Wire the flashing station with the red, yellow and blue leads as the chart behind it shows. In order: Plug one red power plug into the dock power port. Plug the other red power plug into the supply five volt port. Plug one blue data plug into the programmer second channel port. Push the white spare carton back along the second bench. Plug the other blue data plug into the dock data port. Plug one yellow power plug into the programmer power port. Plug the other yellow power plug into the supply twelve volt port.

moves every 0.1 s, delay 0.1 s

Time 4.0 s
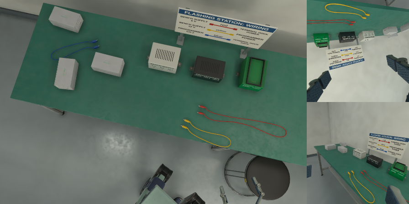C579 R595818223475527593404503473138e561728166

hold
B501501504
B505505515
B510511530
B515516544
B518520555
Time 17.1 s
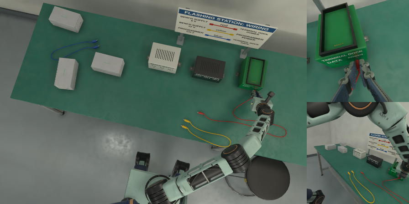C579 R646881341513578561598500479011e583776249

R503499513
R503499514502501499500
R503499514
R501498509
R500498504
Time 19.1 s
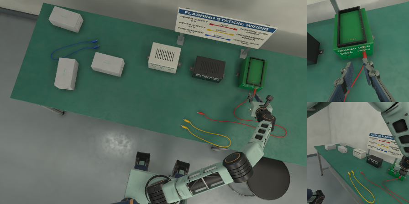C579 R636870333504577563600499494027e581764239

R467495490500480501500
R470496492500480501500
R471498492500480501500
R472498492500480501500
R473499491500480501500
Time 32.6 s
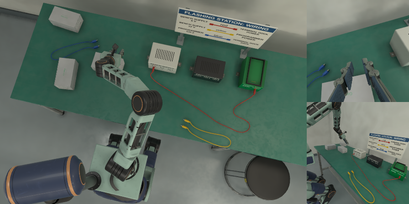C579 R446853395514578561598500478027e490749302

B516539500
B516539500
B515538500
B514537500
B514535500
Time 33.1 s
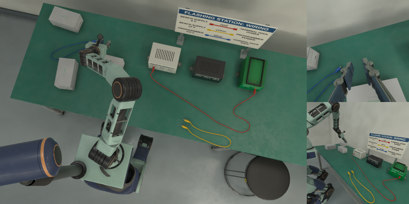C579 R429853406514578561598500478027e475749312

B514533500
B513532500
B512530500
B511528500
B510526500
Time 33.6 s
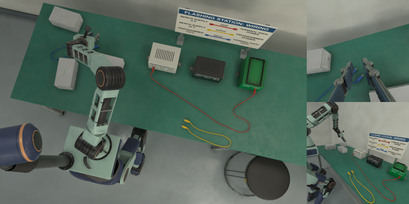C579 R414853417514578561598500478027e459749323

B509523500
B508520500
B507517500
B506514500
B504511500
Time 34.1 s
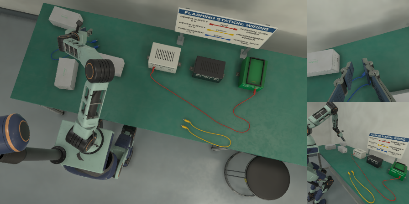C579 R404853423514578561598500478027e448749330

B503508500
B502505500
hold
hold
R500501499
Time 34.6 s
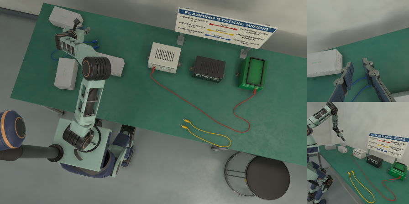C579 R401853425514578561598500478027e445749332

R500509497
R501517495500500501500
R501519494503501505500
R501517494505502510500
R500512496505503515500
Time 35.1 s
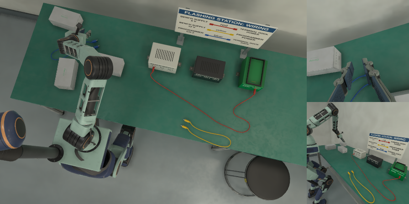C579 R401860423511577563597506477027e447751334

R500507497504504517500e531514494
R500506498502504518500e532515492
R500505498499504519492e529514491
R500505499496504519500
R500504498494505517500
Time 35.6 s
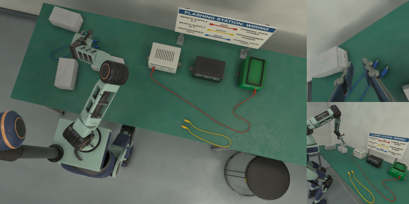C579 R401864422491575565588537470022e461758331

R499505498491505516500
R499505498489505514500e500497496
R501504500487506511500e499499500
R501503500485507508500e503507504
R501504499483507505500
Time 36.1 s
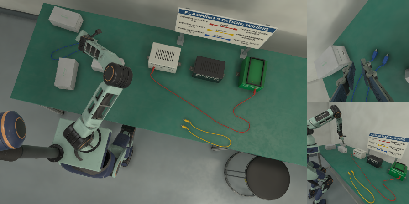C579 R401866421478583551573549452019e465759328

R500505497483508502500
R499505497483508498500
R499504498484508494500
R500504498486509491500
R501504498488509489500
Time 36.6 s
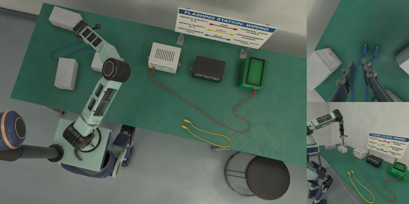C579 R402869419488596524564526428019e459766338

R501503498490509486500
R501503499491509485500
R500502499493509484500
R501502499495509483500
R501502499497508482500
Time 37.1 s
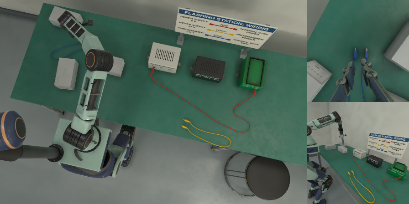C579 R402870419518598508554497416019e439767348

R501503499499508482500
R501503499500507482500
R501502499501506482500
R501502499502506482500
R501504499503505482500
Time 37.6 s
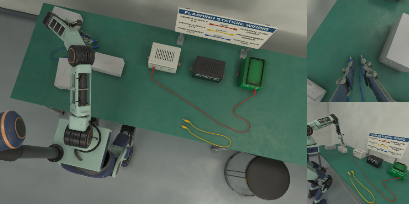C579 R403872418550586504539482410019e419772355

R501508498502503487500
R501511496502502492500
R501507497
hold
hold
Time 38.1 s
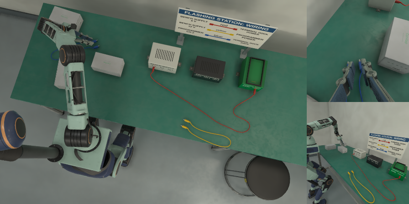C579 R403875417562578505533480408019e412777356

hold
R502507501495500498500
R504513502490500496500
R504516503487500495500
R504514503487500495500
R503516501489500496500
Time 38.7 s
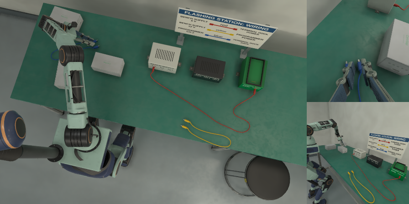C579 R405879417566575495532467411019e408786359

R503518501492500497500
R502515501
R501511500
R501505497502499500500
R502503494504499501500
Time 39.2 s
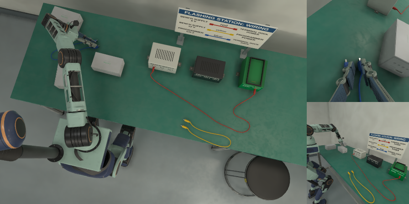C579 R406887418569571486529455416018e402799361

R503503492507500502500
R504504491509500504500
R504505491512500505500
R503505492515500506500
R503504494516501506500
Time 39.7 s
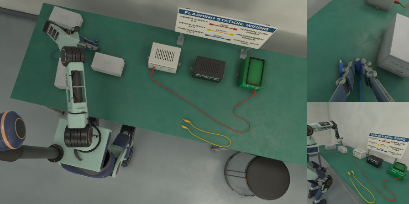C579 R407888413566575497532468411019e410787360

R502502494516501506500
R501501495514500505500
R501501496511500504500
R500501498506500503500
R500500499
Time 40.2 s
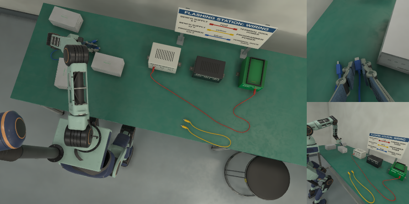C579 R408889411559579518534496406019e417774356

hold
R500500500499501500481
hold
R500500500500500500500
hold
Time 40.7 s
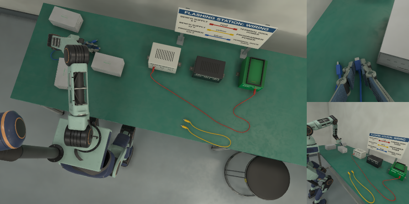C579 R408889411558579518533498406017e417774355

hold
hold
hold
hold
R500492500
R500483500
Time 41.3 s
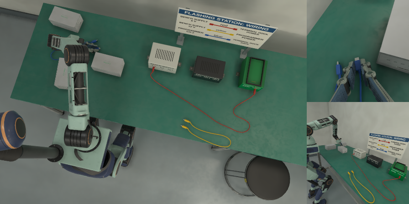C579 R408889411558579519533498406016e418773355

R500479500504497500500
R500481500507494500500
R500485501511492502500
R500489502513491504500
R500492501513491507500
